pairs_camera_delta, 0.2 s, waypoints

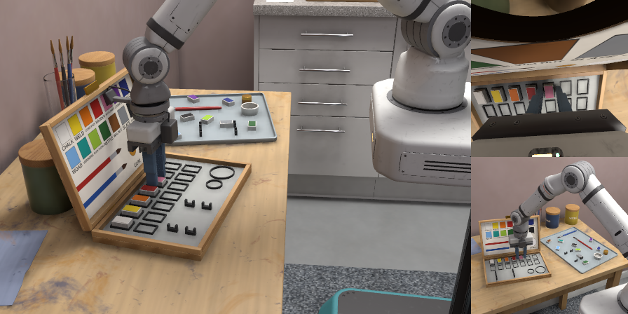R -150 33 1089, 1 88 47, 29 -45 84, 26. Base. Camera 562, -1 -89 -46

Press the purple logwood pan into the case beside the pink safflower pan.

position x=+3 y=-27 z=+1 rotation rx=+0.1 ry=+0.1 rz=+0.1 | base forward=+0 left=+0 turn_left=+0.0
